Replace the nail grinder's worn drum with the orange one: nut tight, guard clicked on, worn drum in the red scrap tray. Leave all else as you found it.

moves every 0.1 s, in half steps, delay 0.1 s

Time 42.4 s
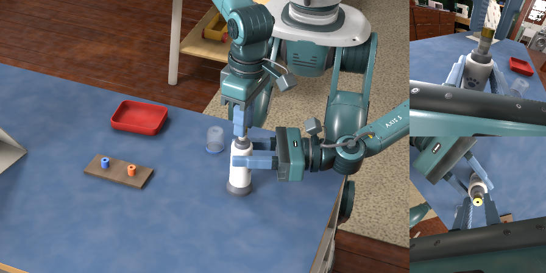C537 R516692502500600500447500415022e489624571 L512704501400500502502500600040e626688543

R500500500500500500500
R500500500500500500478
hold
hold
hold
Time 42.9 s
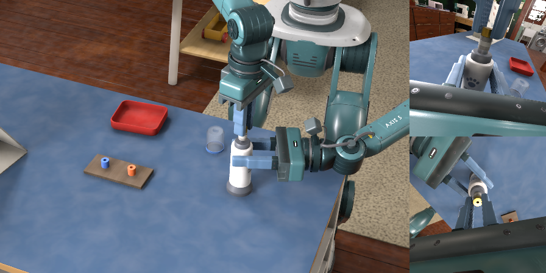C537 R516692502500600500444500417014e489624571 L512704501400500502502500600040e626688543

R500500500500474500500
R500500500500430500500
R500500500500400500500
R500500500500392500500
R500500500500392500500
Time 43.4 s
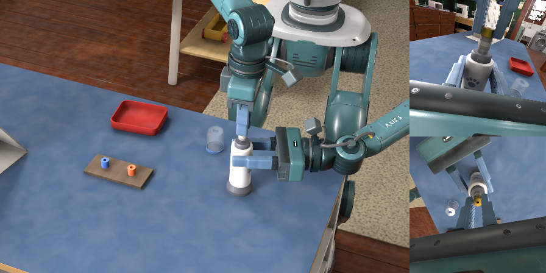C537 R516692502500600500485500401014e487625570 L512704501400500502502500600040e626688543

R500500500500390500500
R500498500500390500500
R500498500500390500500
R500498500500390500500e498504499
R500500500500390500500
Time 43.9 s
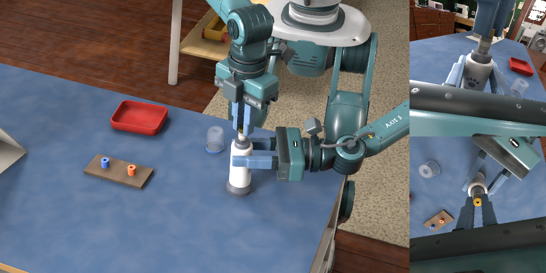C537 R516692502500600500578500437014e485628570 L512704501400500502502500600040e626688543

R500498500499390502500
R500498500499390502500
R500498500500390500500
R500500500500390500500
R500500500500390500500
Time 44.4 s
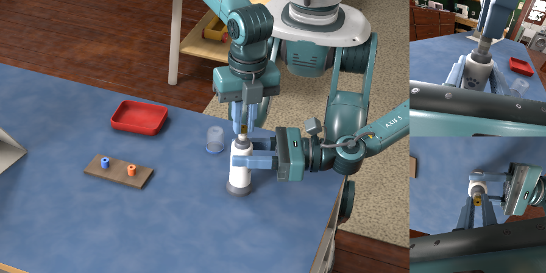C537 R516692502500600500589500545014e484631570 L512704501400500502502500600040e626688543

R500498500500390500500
R500498500499390502500
R500498500499390502500
R500498500502390501500
R500498500502390501500e503502499
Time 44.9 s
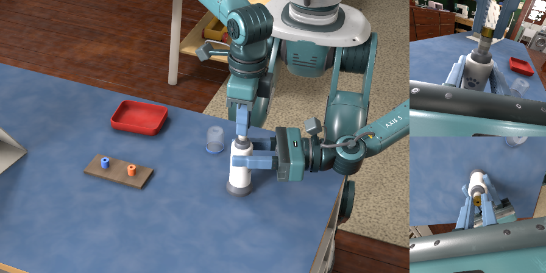C537 R516692502500600500517500599014e483633570 L512704501400500502502500600040e626688543

R500498500500390500500
R500498500500390500500
R500500500500390500500
R500498500499390502500
R500498500499390502500
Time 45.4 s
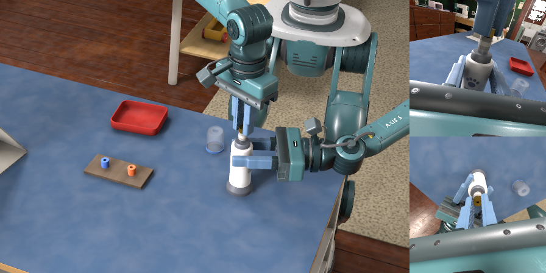C537 R516692502500600500417500556014e483635569 L512704501400500502502500600040e626688543

R500498500500390500500
R500498500500414500500
R500498500500458500500
hold
hold
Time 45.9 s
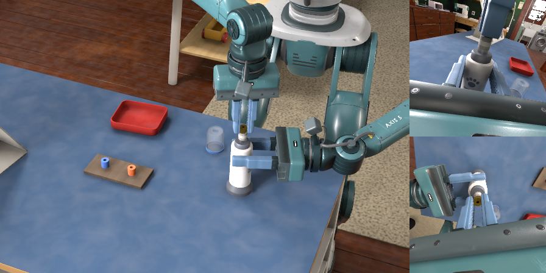C537 R516692502500600500401500488014e482637569 L512704501400500502502500600040e626688543

hold
hold
hold
R500496500
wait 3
R500498500500500500510
R500498500500500500508
hold
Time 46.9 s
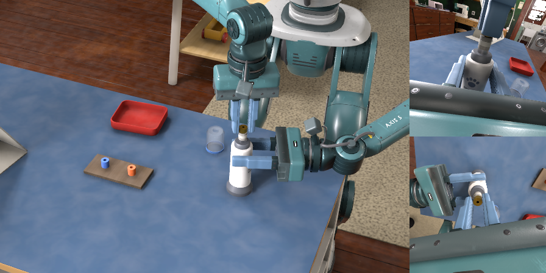C537 R516691502500600500401500489023e482636569 L512704501400500502502500600040e626688543

hold
R500500500500526500500
R500500500500570500500
R500500500500598500500e504488500
R500500500500608500500
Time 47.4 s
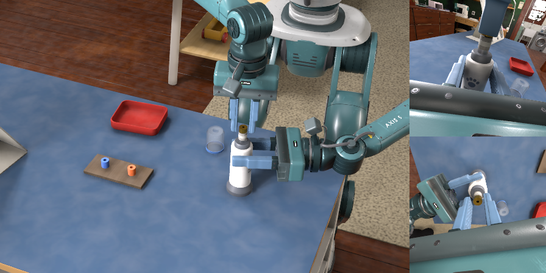C537 R516692502500600500405500532022e483635569 L512704501400500502502500600040e626688543

R500500500500610500500
R500502500500610500500
R500500500498610499500
R500500500498610499500
R500500500501610498500
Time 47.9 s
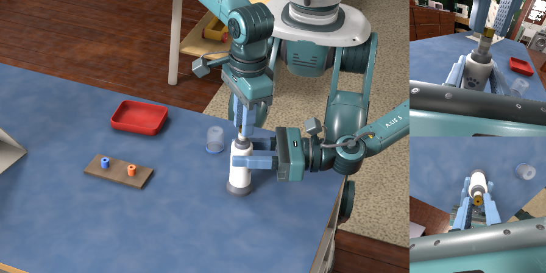C537 R516692502500600500480500598022e483634570 L512704501400500502502500600040e626688543

R502500501501610498500
R500500500500610500500
R500500500498610499500e502486501
R500500500498610499500
R500500500500610500500
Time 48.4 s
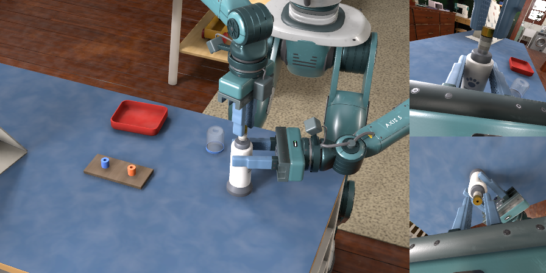C537 R516692502500600500567500574022e484632570 L512704501400500502502500600040e626688543

R500500500500610500500
R500500500500610500500
R500500500501610498500
R500500500500610500500
R500500500500610500500e507484503
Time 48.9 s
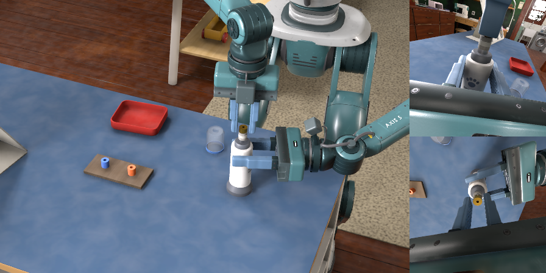C537 R516692502500600500598500479022e485630570 L512704501400500502502500600040e626688543

R500500500500610500500
R500498500500610500500
R500500500498610499500
R500500500498610499500
R499500502500610500500
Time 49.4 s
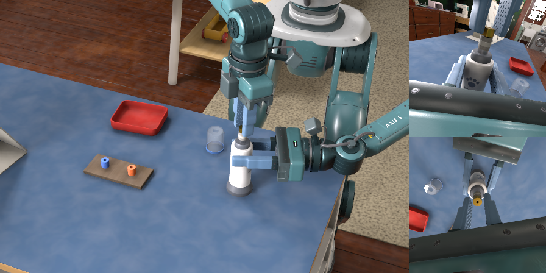C537 R516692502500600499531499405022e486626570 L512704501400500502502500600040e626688543

R502500501501610498500
R500500500501610498500
R500500500500586500500
R500500500500542500500
hold
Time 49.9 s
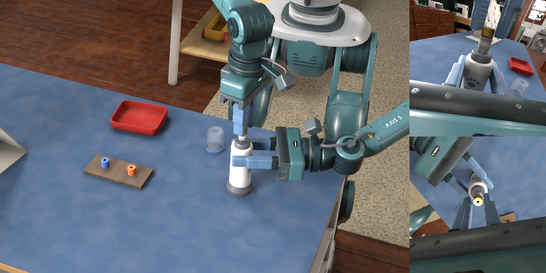C537 R516692502500600500445500417022e488624571 L512704501400500502502500600040e626688543

hold
R500500500500498500478
hold
hold
hold
hold
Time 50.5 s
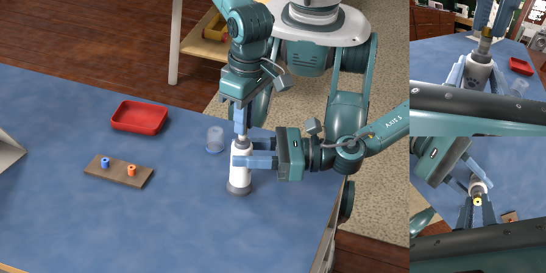C537 R516691502500600500444500417014e488624571 L512704501400500502502500600040e626688543

hold
R500500500500476500500
R500500500500432500500
R500500500500400500500
R500500500500392500500
R500500500499390502500e497506497
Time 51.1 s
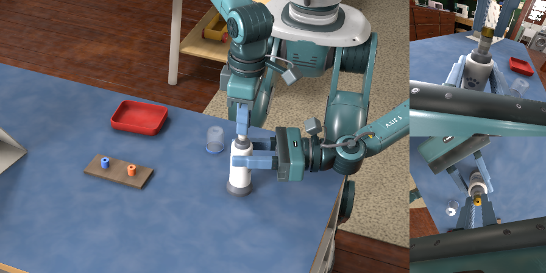C537 R516691502500600500485500401014e487625571 L512704501400500502502500600040e626688543

R500500500499390502500
R500500500499390502500
R500500500502390501500
R500500500502390501500
R500500500500390500500
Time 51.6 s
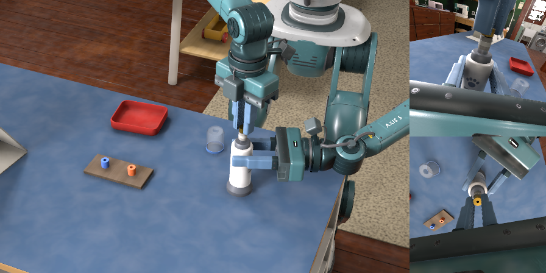C537 R516691502500600500578500437014e486628570 L512704501400500502502500600040e626688543

R500500500500390500500
R500500500500390500500
R500500500500390500500
R500500500500390500500
R500500500500390500500e500500500
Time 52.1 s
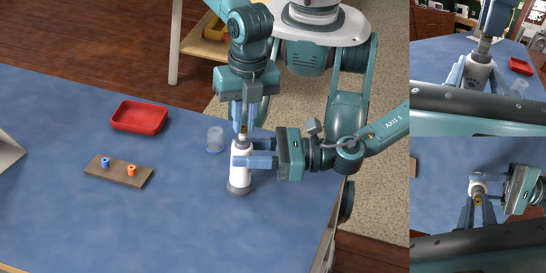C537 R516691502500600500594500535014e484631570 L512704501400500502502500600040e626688543

R500500500500390500500
R500500500499390502500
R500500500499390502500
R500500500500390500500
R500500500500390500500
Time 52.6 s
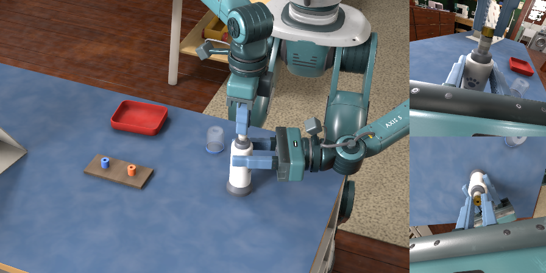C537 R516691502500600500517500599014e483632570 L512704501400500502502500600040e626688543

R500500500500390500500
R500500500500390500500
R500500500502390501500
R500500500502390501500
R500500500499390502500
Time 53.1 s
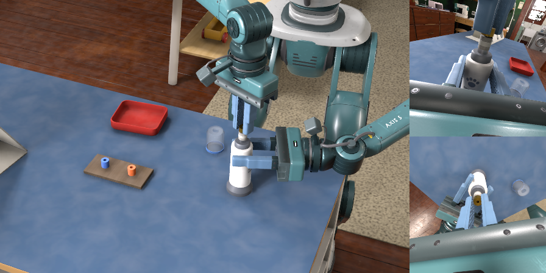C537 R516691502500600500423500564014e483635569 L512704501400500502502500600040e626688543

R500500500499390502500
R500500500500414500500
R500500500500458500500
hold
hold
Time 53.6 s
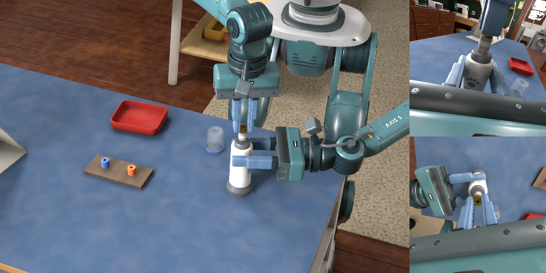C537 R516691502500600500401500489014e482636569 L512704501400500502502500600040e626688543

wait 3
R500502500
hold
hold
R500502500500500500510
R500502500500500500508
hold
hold
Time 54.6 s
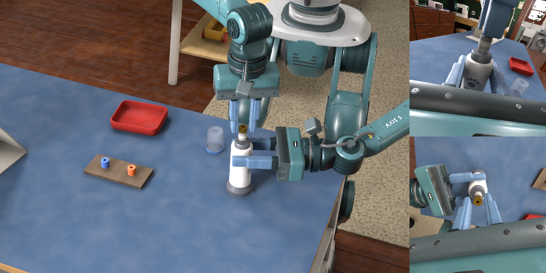C537 R516692502500600500401500489022e482637569 L512704501400500502502500600040e626688543

R500500500500524500500
R500500500500570500500
R500498500500600500500e504488500
R500498500500608500500
R500500500500610500500
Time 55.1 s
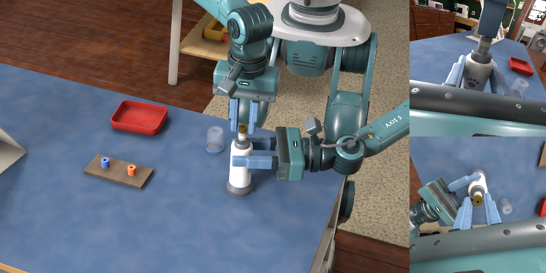C537 R516692502500600500409500542022e483635569 L512704501400500502502500600040e626688543

R500500500501610498500
R500500500499610497500
R500500500498610499500
R500500500500610500500
R500500500500610500500e507486499
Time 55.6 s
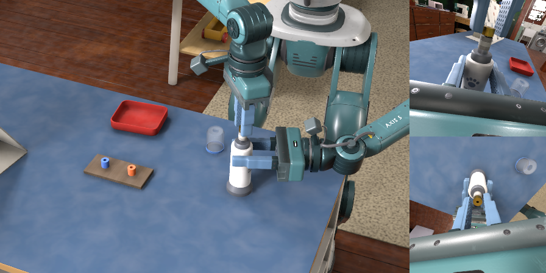C537 R516692502500600500491500600022e483634570 L512704501400500502502500600040e626688543

R500500500500610500500
R500500500500610500500
R500502500500610500500
R500500500498610499500
R500498500498610499500
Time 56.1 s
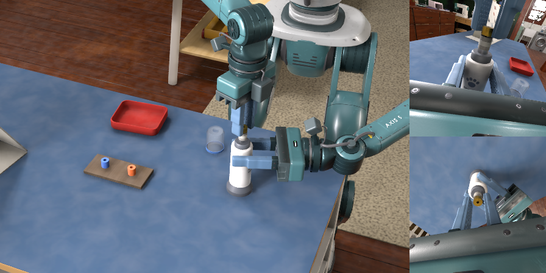C537 R516692502500600500581500558022e484631570 L512704501400500502502500600040e626688543

R500500500500610500500
R502500501501610498500
R500500500500610500500
R498500499500610500500e507484503
R503500499498610499500
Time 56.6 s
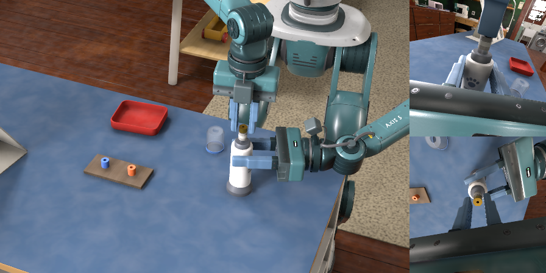C537 R516692502500600500595500469022e485630570 L512704501400500502502500600040e626688543

R500500500500610500500
R500500500501610498500
R500500500500610500500
R500500500500610500500
R500500500500610500500
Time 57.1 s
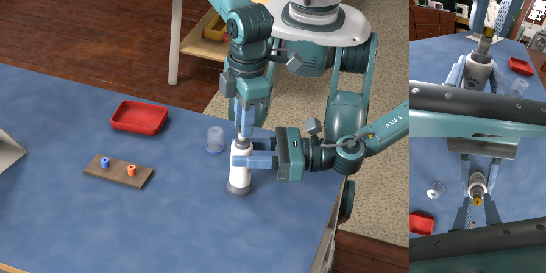C537 R516692502500600500521500402022e487626570 L512704501400500502502500600040e626688543

R500500500500610500500
R500500500500586500500
R500500500500540500500
hold
R499500502500500500500
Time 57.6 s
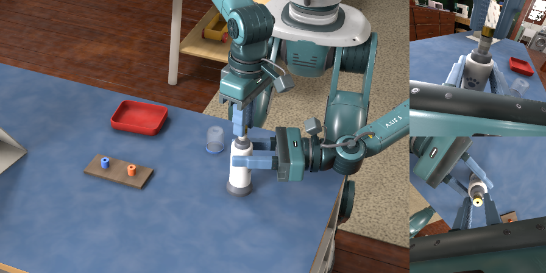C537 R516692502500600500444500417022e488624571 L512704501400500502502500600040e626688543

R499500502500500500478
hold
hold
hold
R500500500500474500500
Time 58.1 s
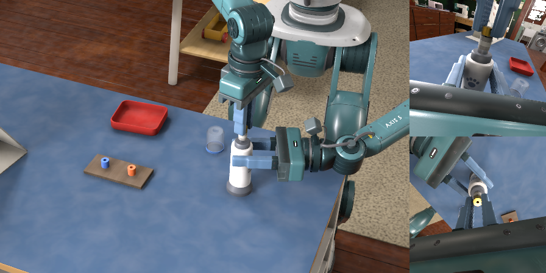C537 R516692502500600500444500417014e488624571 L512704501400500502502500600040e626688543

R500500500500430500500
R500500500500402500500
R500500500500392500500
R500500500500390500500e496506498
R500500500500390500500
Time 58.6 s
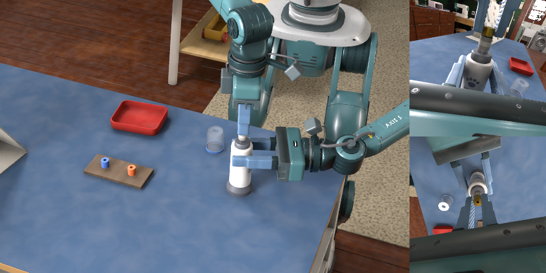C537 R516692502500600500506500400014e486626570 L512704501400500502502500600040e626688543

R500500500499390502500
R500500500499390502500
R500500500500390500500
R500500500500390500500
R500500500500390500500
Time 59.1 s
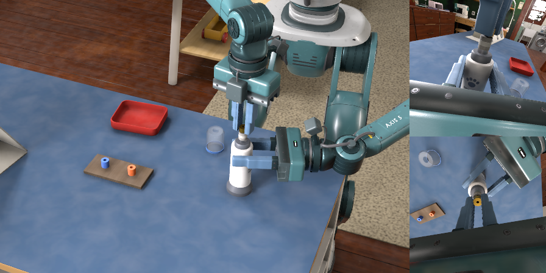C537 R516692502500600500589500455014e485629570 L512704501400500502502500600040e626688543

R500500500500390500500
R500500500500390500500
R500500500499390502500
R500500500499390502500
R500500500502390501500
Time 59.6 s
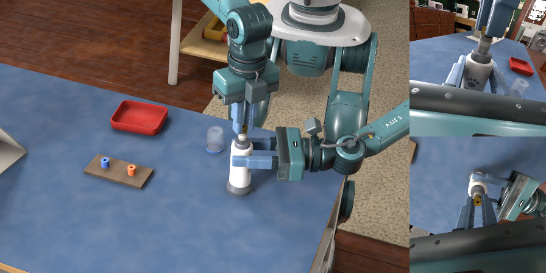C537 R516692502500600500578500562014e483632570 L512704501400500502502500600040e626688543

R500500500502390501500e503504499
R500500500499390502500
R500500500499390502500
R500500500500390500500
R500500500500390500500
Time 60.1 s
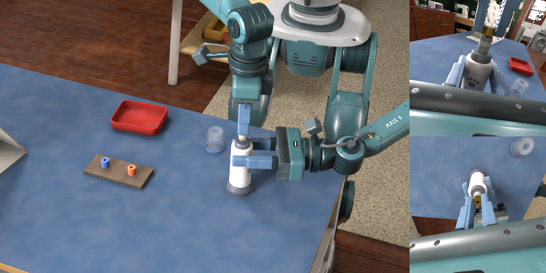C537 R516692502500600500496500600014e483633570 L512704501400500502502500600040e626688543

R500500500500390500500
R500500500500390500500
R500500500500390500500
R500498500499390502500
R500498500499390502500
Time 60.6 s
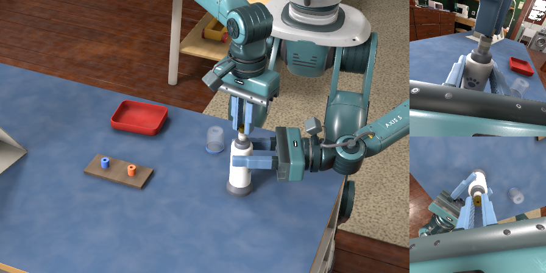C537 R516692502500600500412500547014e482636569 L512704501400500502502500600040e626688543

R500500500502414501500
R500500500502458501500
hold
hold
R500498500500500500510
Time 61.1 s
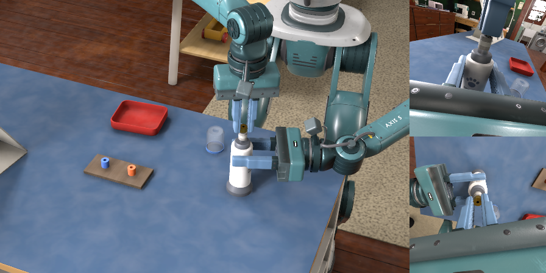C537 R516692502500600500401500488014e483637569 L512704501400500502502500600040e626688543

R500498500500500500508
hold
hold
R500502500500508500500
R500502500500546500500e502490501
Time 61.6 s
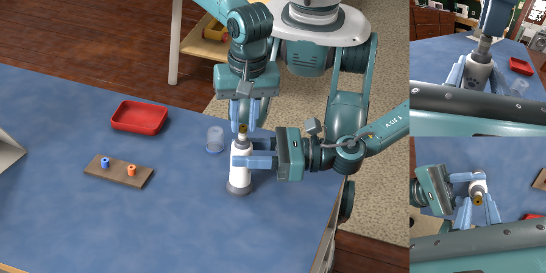C537 R516691502500600500401500489022e483637569 L512704501400500502502500600040e626688543

R500500500500586500500
R500498500500602500500
R500500500500606500500
R500500500498608499500
R500500500498608499500
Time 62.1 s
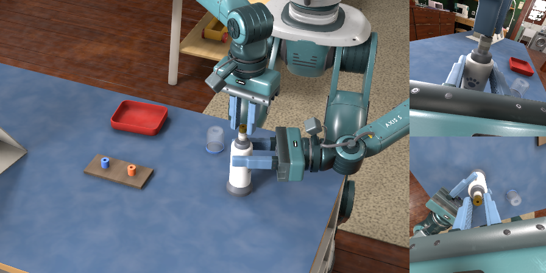C537 R516691502500600500419500558022e483635569 L512704501400500502502500600040e626687543

R500500500500606500500
R500500500501606498500
R500500500500608500500
R498500499500608500500
R501500498498606499500e504486502
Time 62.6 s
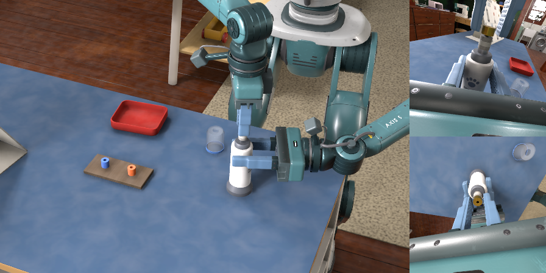C537 R516691502500600500507500600022e483634569 L512704501400500502502500600040e626687543

R500500500498606499500
R502500501500606500500
R502500501501606498500
R500500500500608500500
R498500499500608500500
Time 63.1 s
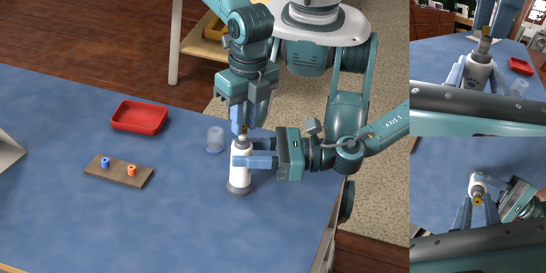C537 R517692502500600500588500548022e484631570 L512704501400500502502500600040e626688543

R500500500498606499500
R500500500498606499500
R500500500500606500500e508486501
R502500501501608498500
R500498500500608500500
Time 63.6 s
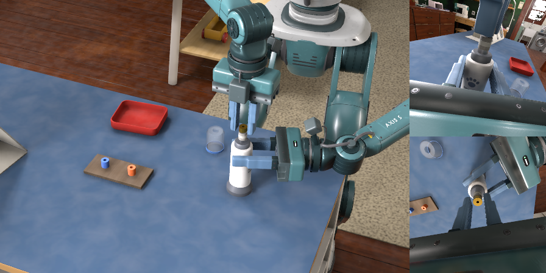C537 R516692502500600500587500451022e485629570 L512704501400500502502500600040e626688543

R499500502500606500500
R500500500500606500500
R500500500500606500500
R500500500500606500500
R500502500501608498500
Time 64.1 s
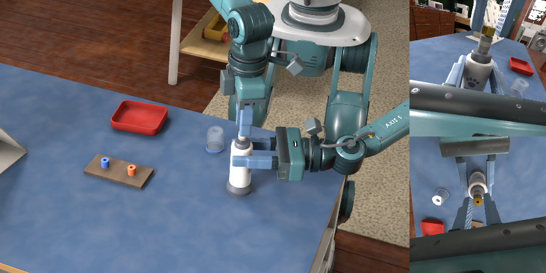C537 R516691502499600500494500400022e487625570 L512704501400500502502500600040e626688543

R500500500499608497500
R500498500498600499500e510482502
R500500500500562500500
hold
hold
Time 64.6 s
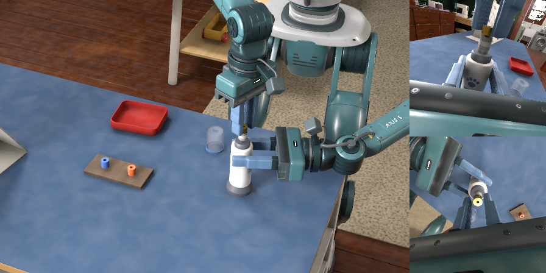C537 R516691502500600499426500433022e489623571 L512704501400500502502500600040e626688543

R499500502500500500478
hold
hold
hold
R500500500502492501500
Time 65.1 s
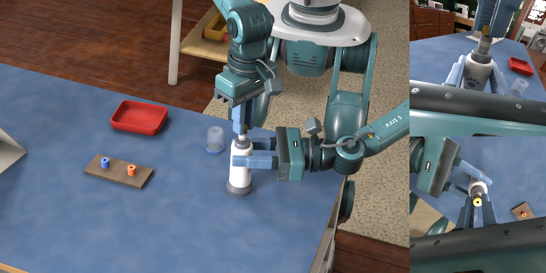C537 R516692502500600499425500434015e488623571 L512704501400500502502500600040e626688543

R500500500502454501500
R500498500500412500500
R500498500500394500500
R500498500500392500500
R500498500500392500500
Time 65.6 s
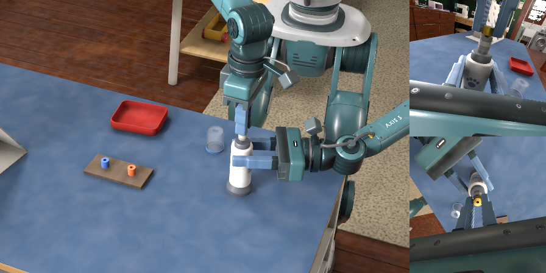C537 R516692502500600500471500404014e487625571 L512704501400500502502500600040e626688543

R500498500500392500500
R500498500500390500500
R500498500500390500500
R500498500500392500500
R500498500500392500500
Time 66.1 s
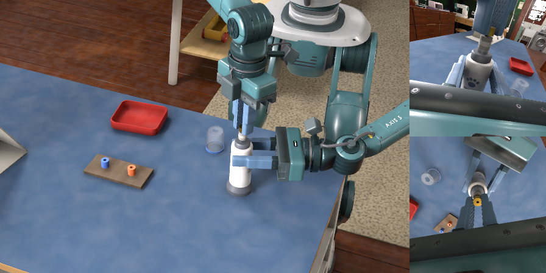C537 R516692502500600500567500426014e485628570 L512704501400500502502500600040e626688543

R500498500500390500500
R500498500500390500500
R500498500500392500500e498504499
R500498500500392500500
R500498500499390502500
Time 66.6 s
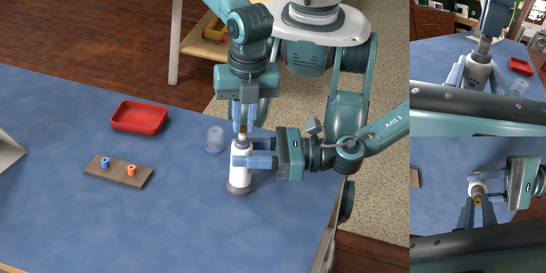C537 R516692502500600500598500519014e484631570 L512704501400500502502500600040e626688543

R500498500499390502500
R500498500500390500500
R500498500500390500500
R500498500500392500500
R500496500500392500500
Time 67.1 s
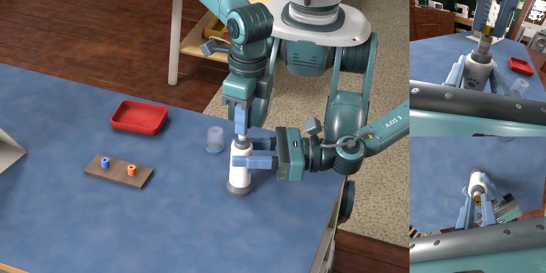C537 R516692502500600500533500594014e483633570 L512704501400500502502500600040e626688543

R500496500499390502500
R500498500499390502500
R500502500502390501500e502502501
R500502500502392501500
R500498500500392500500
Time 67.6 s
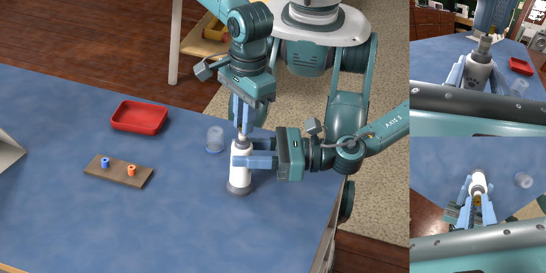C537 R516691502500600500436500577014e483635570 L512704501400500502502500600040e626688543

R500500500500398500500
R500500500499436502500
R500500500499478502500
hold
hold
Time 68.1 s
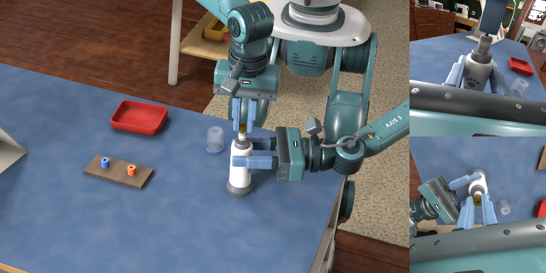C537 R516691502500600499402500518014e483636569 L512704501400500502502500600040e626688543

R494482504500506500500
R484468512500512500500
R455476533501516498500
R426496548501520498500
R417522555500524500500
